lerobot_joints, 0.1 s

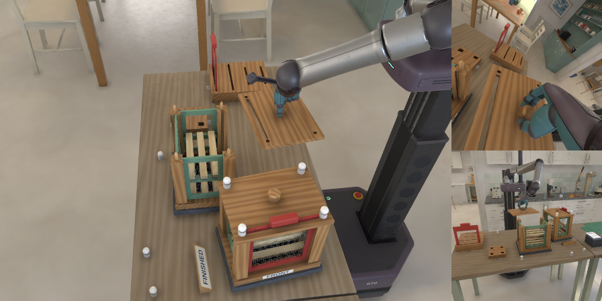R joints -64 73 -58 97 30 59 106, 464 72 1098, 1 -1 -100, -27 -96 0, 22, tips 15 28 124, 24 64 125, 5 66 125, -10 43 56, -22 42 51. Torso joints 977. Base. Camera 738 1017 1915, -8 -69 -72, -99 11 0
{"j1.pos": -64.0, "j2.pos": 73.0, "j3.pos": -57.7, "j4.pos": 97.0, "j5.pos": 30.4, "j6.pos": 59.4, "j7.pos": 106.1, "grip.pos": 23, "thumb_x.pos": 14.6, "thumb_y.pos": 27.9, "thumb_z.pos": 124.0, "index_x.pos": 24.4, "index_y.pos": 63.6, "index_z.pos": 125.2, "middle_x.pos": 5.3, "middle_y.pos": 65.9, "middle_z.pos": 124.8, "ring_x.pos": -9.8, "ring_y.pos": 42.9, "ring_z.pos": 55.8, "little_x.pos": -21.8, "little_y.pos": 41.8, "little_z.pos": 50.9, "t1.pos": 977.4, "forward.pos": 0.0, "left.pos": 0.0, "turn_left.pos": 0.0}

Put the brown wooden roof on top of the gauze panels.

{"j1.pos": -64.4, "j2.pos": 71.6, "j3.pos": -58.8, "j4.pos": 97.3, "j5.pos": 29.4, "j6.pos": 60.6, "j7.pos": 105.7, "grip.pos": 7, "thumb_x.pos": 17.0, "thumb_y.pos": 49.5, "thumb_z.pos": 117.0, "index_x.pos": 22.3, "index_y.pos": 52.8, "index_z.pos": 122.0, "middle_x.pos": 5.3, "middle_y.pos": 55.8, "middle_z.pos": 120.7, "ring_x.pos": -9.9, "ring_y.pos": 43.2, "ring_z.pos": 55.6, "little_x.pos": -21.5, "little_y.pos": 41.8, "little_z.pos": 50.9, "t1.pos": 977.4, "forward.pos": 0.2, "left.pos": -0.2, "turn_left.pos": 0.0}
